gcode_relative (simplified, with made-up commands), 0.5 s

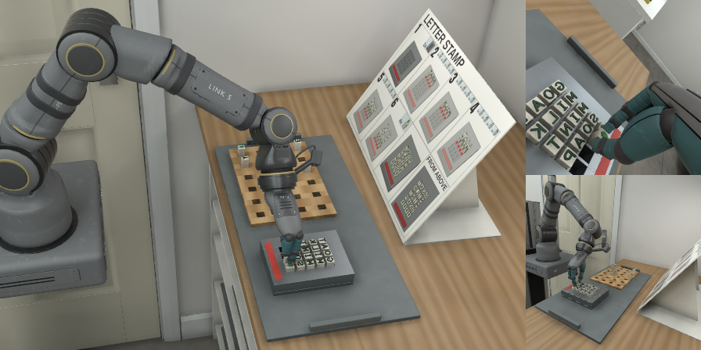R 483 -200 60, 0 1 -100, -2 -100 -1, 4, tips 14 27 105, 14 49 106, 5 37 53. Base. Camera 231 -1017 913, 19 76 -63, 98 -22 3

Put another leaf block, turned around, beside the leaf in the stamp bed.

G91 G1 X1.9 Y6.2 Z9.7 A0.0 B0.0 C1.5 S20.9
M100 (thumb) -0.4 -10.8 -0.7
M100 (index) -0.9 13.9 -1.3
M100 (middle) 0.0 -1.0 5.8
